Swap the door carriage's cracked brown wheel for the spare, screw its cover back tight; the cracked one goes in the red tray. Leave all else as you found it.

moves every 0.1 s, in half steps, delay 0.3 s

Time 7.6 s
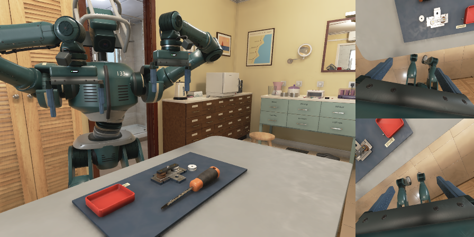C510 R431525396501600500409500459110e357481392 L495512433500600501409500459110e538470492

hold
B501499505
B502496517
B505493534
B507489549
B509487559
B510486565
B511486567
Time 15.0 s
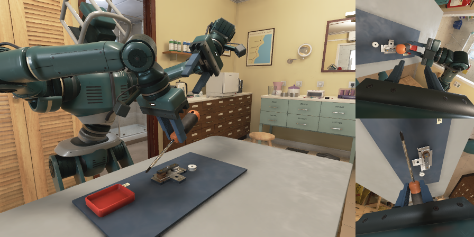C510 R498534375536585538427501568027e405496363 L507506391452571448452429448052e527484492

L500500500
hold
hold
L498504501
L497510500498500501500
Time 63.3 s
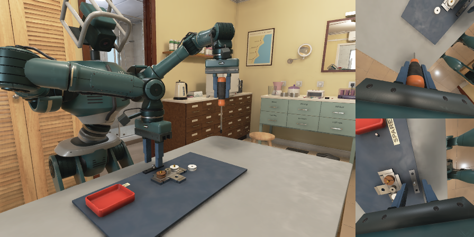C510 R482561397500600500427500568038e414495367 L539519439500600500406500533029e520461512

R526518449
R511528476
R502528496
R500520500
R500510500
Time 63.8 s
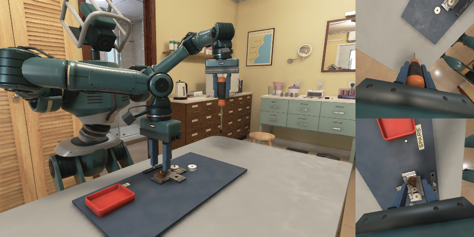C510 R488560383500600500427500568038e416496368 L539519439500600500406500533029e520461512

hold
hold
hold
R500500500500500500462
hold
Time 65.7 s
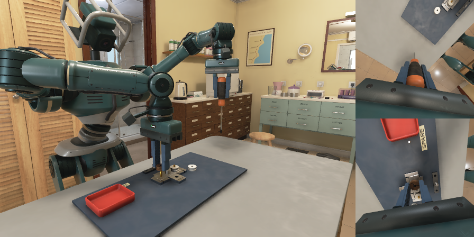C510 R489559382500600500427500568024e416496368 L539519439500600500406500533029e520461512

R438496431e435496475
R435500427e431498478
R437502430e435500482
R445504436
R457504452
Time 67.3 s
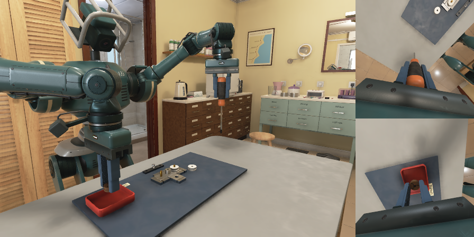C510 R463559355500600500427500568024e389496359 L539519439500600500406500533029e520461512

R500508500
hold
R500500500
hold
R500500500500498500510
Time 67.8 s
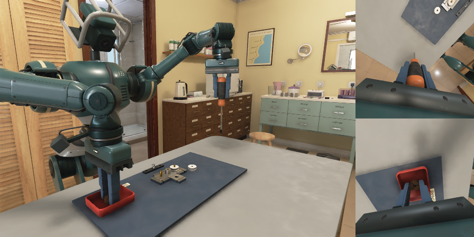C510 R462565355500600500427500568024e389499359 L539519439500600500406500533029e520461512

R500500500500500500509
R500500500500500500500
hold
R500498500
R500492500
R500486500
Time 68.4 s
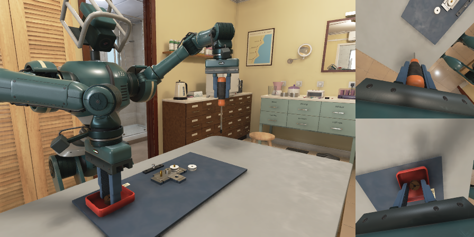C510 R462565355500600500426500568033e389499359 L539519439500600500406500533029e520461512

R500476500
R501470502
R510470510
R522474521
R538480536
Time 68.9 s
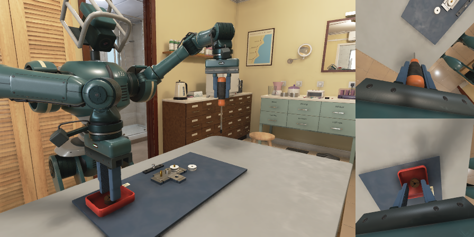C510 R463561355500600500426500568033e388498359 L539519439500600500406500533029e520461512

R555486551
R571490564e573484522
R580492572
R586494577
R587500582
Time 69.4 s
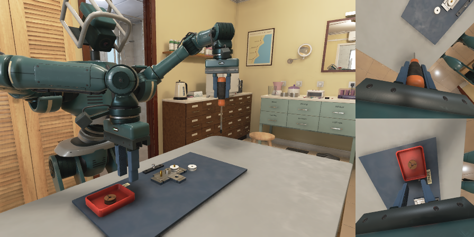C510 R473556364500600500426500568033e396495360 L539519439500600500406500533029e520461512

R586500580
R582502575
R573504567
R563502557
R545500541
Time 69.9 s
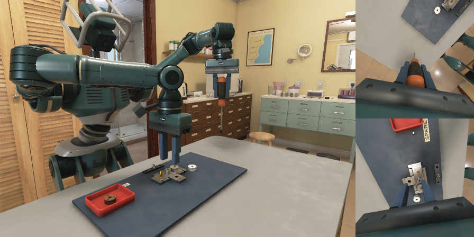C510 R494555383500600500427500568033e421494371 L539519439500600500406500533029e520461512

R528502526
R514502512
hold
hold
hold
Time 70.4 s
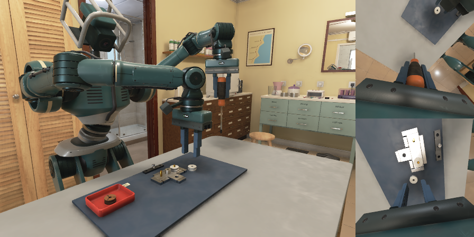C510 R510555397500600500426500568033e436496384 L539519439500600500406500533029e520461512

R500508497
R502518496
R503530498
R504536499
R502534499
R500528500
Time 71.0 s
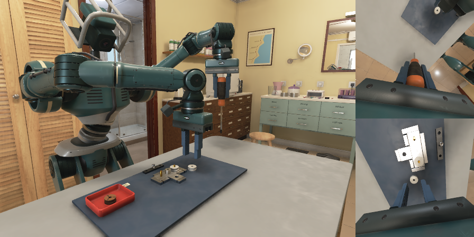C510 R510557397500600500426500568033e437497384 L539519439500600500406500533029e520461512

R500520500
R500514500
hold
hold
hold
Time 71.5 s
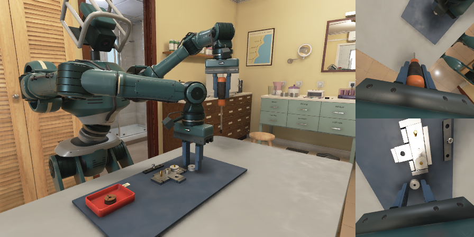C510 R511565397500600500426500568033e437502384 L539519439500600500406500533029e520461512

R500500500500500500467
hold
hold
hold
hold
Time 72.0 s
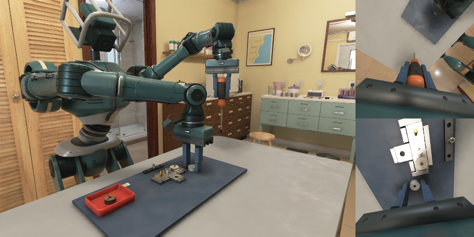C510 R511566397500600500426500568026e437502384 L539519439500600500406500533029e520461512

hold
R500490500
R500478500
R500466500
R496460498
R476464486
R454474470
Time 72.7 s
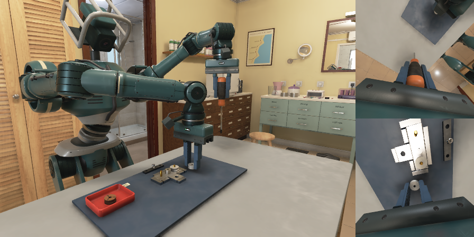C510 R511565397500600500426500568023e437501384 L539519439500600500406500533029e520461512

R430486453
R417496443e421484438
R424504448
R442508462
R468512479
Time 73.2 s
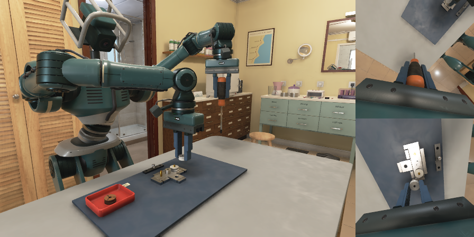C510 R501556391501600500426501568023e428496376 L539519439500600500406500533029e520461512

R491512495
R500508500
hold
hold
hold
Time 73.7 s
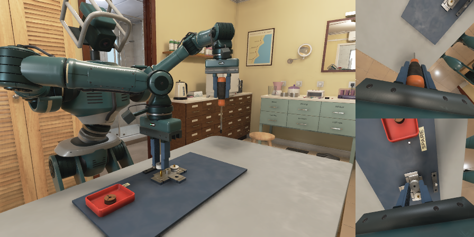C510 R488558382500600500426500568023e415495368 L539519439500600500406500533029e520461512

R502502499
R502506499
R500508500
R500508500
R500510500
R500510500
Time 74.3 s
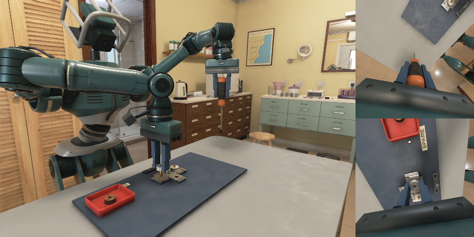C510 R488559382500600500426500568023e416496368 L539519439500600500406500533029e520461512

R500510500
R500510500
R500510500
R500510500
R500510500
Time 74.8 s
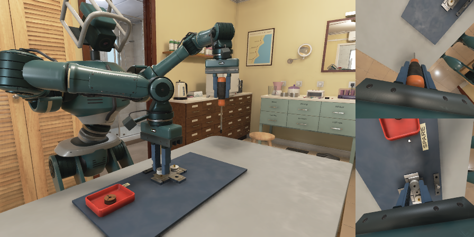C510 R488562382500600500426500568023e416497368 L539519439500600500406500533029e520461512

R500508500
R500504500
R500502500
hold
hold
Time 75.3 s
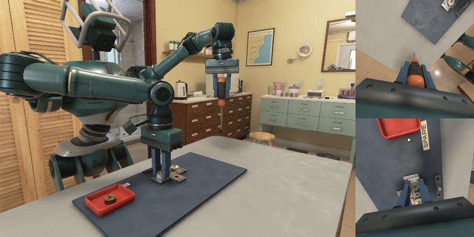C510 R489564382500600500426500568023e416498368 L539519439500600500406500533029e520461512

R500502500500500500511
hold
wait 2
R500496500
R500490500
R500484500
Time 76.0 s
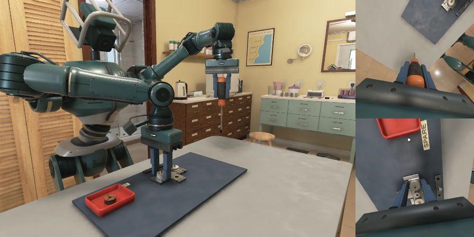C510 R489565382500600500426500568034e416498368 L539519439500600500406500533029e520461512

R500478500
R492474516
R479472542
R471476561
R469482565
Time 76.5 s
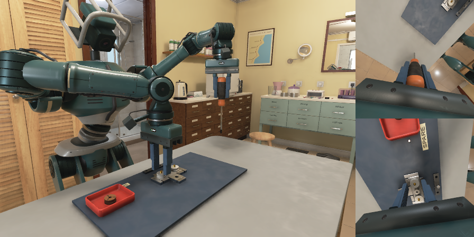C510 R489561382500600500426500568034e416497368 L539519439500600500406500533029e520461512

R475490550
R489496524
hold
R500500500
hold
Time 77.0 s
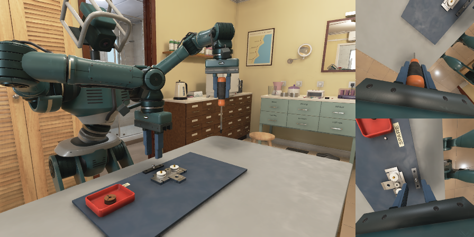C510 R482556397500600500426501568034e414493367 L539519439500600500406500533029e520461512

R500504500
R501512502
R501524502
R501534502
R500536500
R500532500e507508502
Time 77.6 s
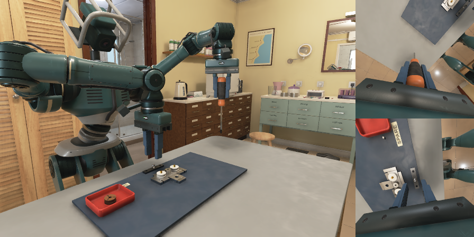C510 R482557397500600500426500568034e414493367 L539519439500600500406500533029e520461512

R500524500
R500516500
R500508500
R500504500
hold
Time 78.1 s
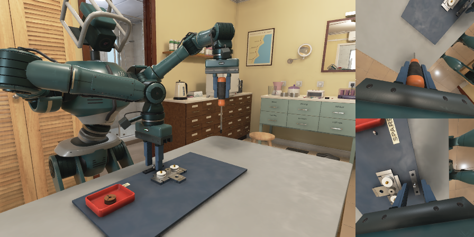C510 R482565397500600500426500568034e415496367 L539519439500600500406500533029e520461512

hold
hold
R500500500500500500466
hold
hold
hold
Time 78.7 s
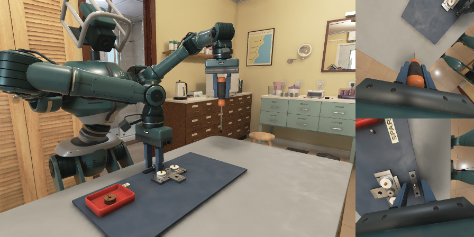C510 R482567397500600500426500568034e415497367 L539519439500600500406500533029e520461512

hold
hold
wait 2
R500488500
R500476500
R500464500
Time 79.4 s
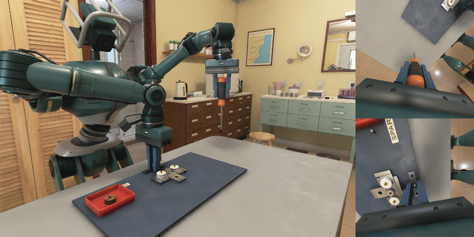C510 R482567397500600500426500568013e415497367 L539519439500600500406500533029e520461512

R503456498
R521462481
R540478464
R549494456
R546506459
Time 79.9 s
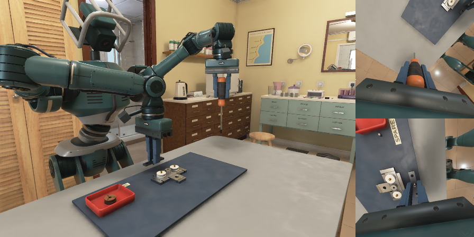C510 R482559397500600500426500568013e414494367 L539519439500600500406500533029e520461512

R529512475
R511512491
R502508499
hold
hold
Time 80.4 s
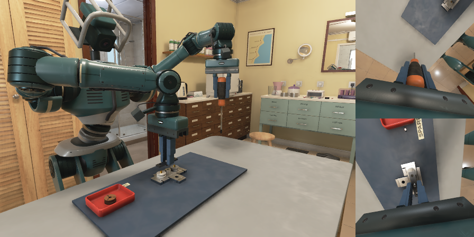C510 R493558387500600500426499568013e421495371 L539519439500600500406500533029e520461512

hold
R500502500
R501504502
R501506502
R500508500
R500506500
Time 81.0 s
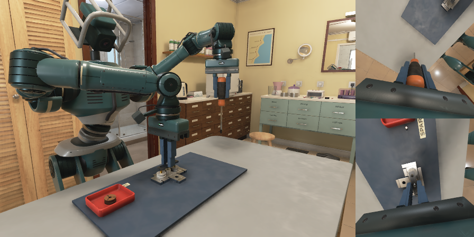C510 R493559387500600500426500568013e421496371 L539519439500600500406500533029e520461512

R500504500
R500502500
hold
hold
R499502498
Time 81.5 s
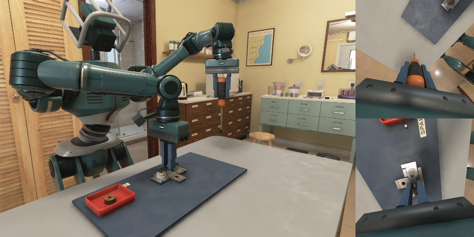C510 R493561387500600500426500568013e421497371 L539519439500600500406500533029e520461512

R499504498
R499506498
R500504500
R500502500
hold
hold
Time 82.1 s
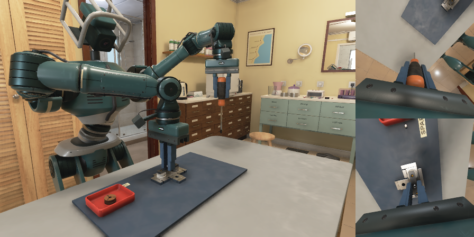C510 R493562387500600500426500568013e421497371 L539519439500600500406500533029e520461512

R500502500500500500513
hold
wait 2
R500496500
R500490500
R500480500
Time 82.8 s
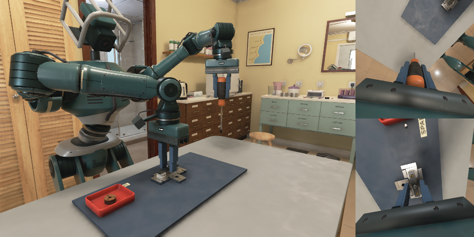C510 R493562387500600500426500568026e421497371 L539519439500600500406500533029e520461512

R500474500
R493472495 L495500494
R485470484 L485500484500502500500
R470470465 L468502466500504500500
R454470447 L452504449500508500500
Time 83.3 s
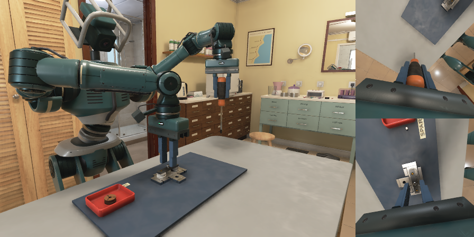C510 R493558387500600500426500568026e421496371 L539519439500600500406500533029e520461512

R440470433 L437504430500510500500
R430468420e424482471 L425506417500512500500
R425470414 L416506409500514500500
R425472414 L412506404500514500500
R429476419 L412508404500514500500
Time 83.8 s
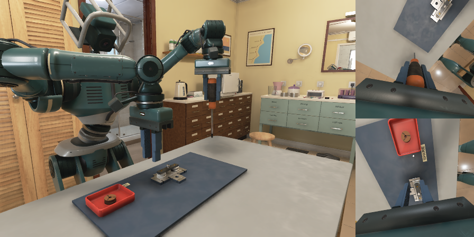C510 R481549374500600500426500568026e409492365 L527520425500600500408500539029e517460502

R435478427 L414508407498514501500
R449484441 L423506415498514501500
R465490459 L432506426499512498500
R480494478 L447504442499508498500
R491498492 L464502460498506501500
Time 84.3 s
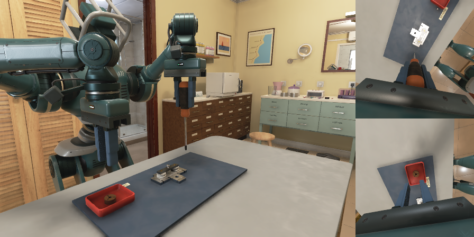C510 R461542352500600500426500568026e388491360 L503522400500600501414500551029e506462477

R499498498500498500500 L480502478
hold
hold
hold
L502506499500490500500
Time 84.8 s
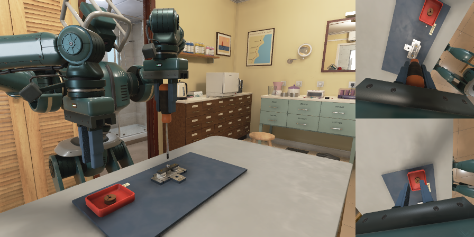C510 R458541348500600500426500567026e384491359 L492523388500600500417500556029e496467463

L502516499500480500500
L502520499500478500500
L501520502500478500500
L501514502500482500500
L500510500500488500500
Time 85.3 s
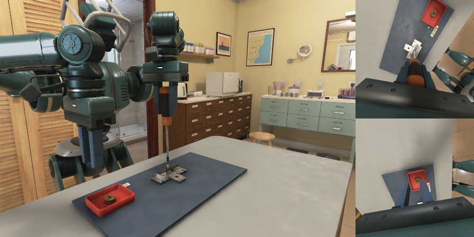C510 R458541348500600500426500567026e384491359 L492525388500600500412500548029e496468463

hold
L500502500
hold
hold
L500504500502548499500
L500506503502598499500
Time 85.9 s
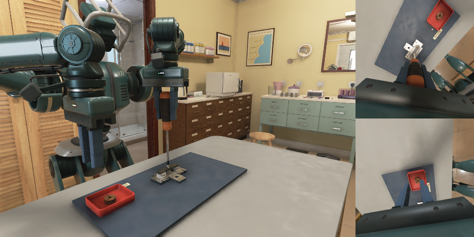C510 R458541348500600500426500567026e384491359 L492528388500600500407500537029e496468463

L500508503502618499500
L501508504502620499500
L501508504502620499500
L502508503502618499500e512512503
L502508503502618499500
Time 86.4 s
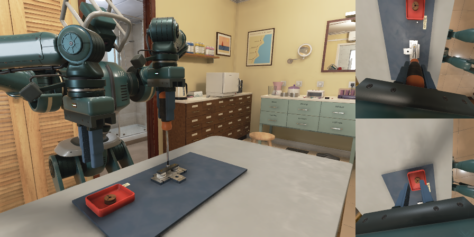C510 R458541348500600500426500567026e384491359 L492528389500600500453500588029e498470463

L502508503502620499500
L504508502503620498500
L504508502503620498500
L507508502502620499500
L507508502502620499500
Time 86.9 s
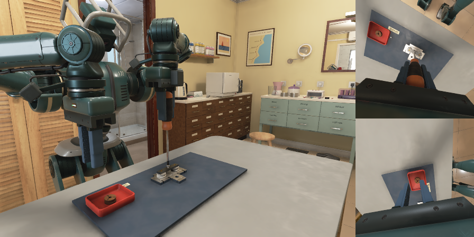C510 R458541348500600500426500567026e384491359 L492528389500600499549501587029e502474464

L506508501502618499500
L504508499503618498500
L504508499503620498500
L504508499503620498500
L503508498503620498500e499510496
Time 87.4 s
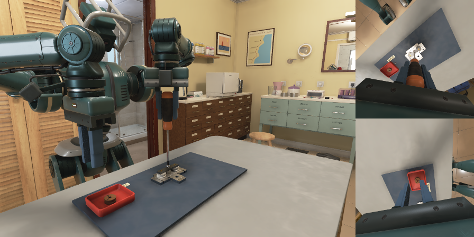C510 R458541348500600500426500567026e384491359 L493528389500600499599500483029e505478464

L503508498503620498500e499510496
L503510498503620498500e499514493
L503510498502618499500e502516493
L502510499502618499500e502514493
L499510498503620498500e499512496
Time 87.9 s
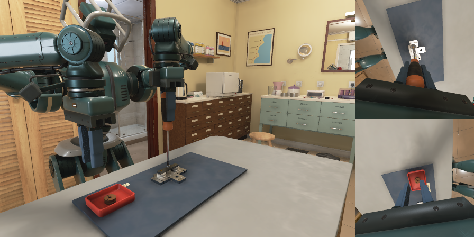C510 R458541348500600500426500567026e384491359 L493528389500600499538499407029e505481463

L499510498503620498500e498512494
L499510498503612498500e499510496
L500510500503570500500
L501510502503526500500
hold
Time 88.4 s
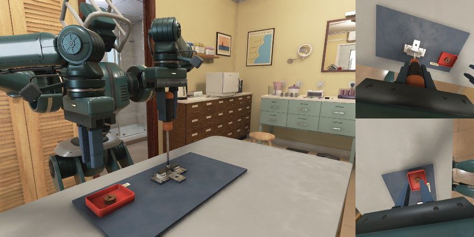C510 R457541348500600500426500567026e384491359 L493528388500600499426500433029e505484461

hold
L501498502
L501490502503492500500
L503488500500450500500
L503492500500408500500
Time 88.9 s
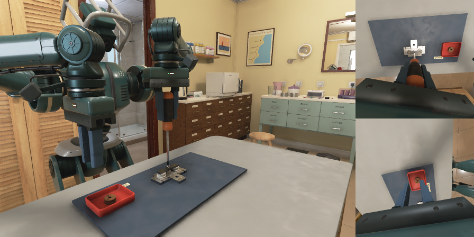C510 R458541348500600500426500567026e384491359 L493528388500600499414500450029e505484461

L502498503500388500500
L501500502498384501500
L501500502498384501500
L502498503498384501500
R500502500 L501498504498384501500
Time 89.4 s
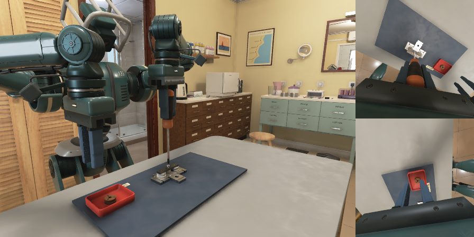C510 R458541348500600500426500567026e384491359 L493526388500600500466501406029e504483461

L500500503498384501500
L500502503500384500500e495484504
R500500500 L497500502500384500500
L497498502498384501500
L498500501498384501500
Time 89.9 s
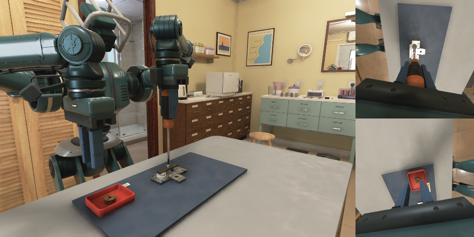C510 R458541348500600500426500567026e384491359 L494526389500600500568500427029e505480463

L498500501498384501500
L496500501498384501500
L497500500500384500500
L496500498501384502500e484482500
L498500497498382501500
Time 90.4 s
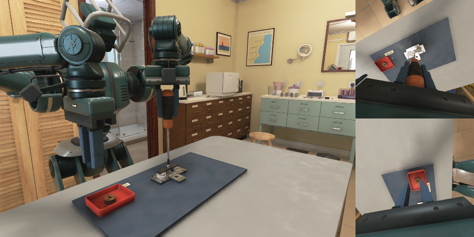C510 R458541348500600500426500567026e384491359 L493526390500600500596500528029e504477464

L498500497498382501500
L499500498498384501500
L500500497500384500500
L499500498500384500500
L498500497498392501500
